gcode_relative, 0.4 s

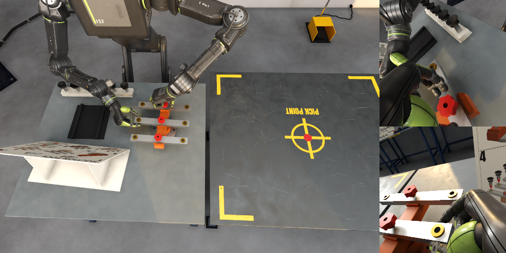R 431 108 82, 2 84 -54, 100 -3 0, 13, tips 16 26 124, 17 65 125, 6 45 63, -10 43 56, -22 42 51. L 352 219 106, 1 1 -100, 13 99 1, 49, tips 15 -15 124, 24 -79 125, 7 -79 125, -10 -40 66, -21 -39 59. Base. Camera 897 385 965, -45 -4 -89, -5 100 -3

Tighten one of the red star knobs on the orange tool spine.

T1 G91 G1 X0.0 Y0.0 Z0.0 A0.0 B0.0 C0.0 S0.3
T2 G91 G1 X-0.4 Y1.7 Z-0.4 A-0.4 B0.0 C32.3 S36.8
T2 M100 (thumb) 0.2 -6.7 -0.1
T2 M100 (index) 0.2 6.7 0.2
T2 M100 (middle) 0.0 5.6 0.0
T2 M100 (ring) 0.0 0.1 0.8
T2 M100 (little) -0.5 0.2 0.3
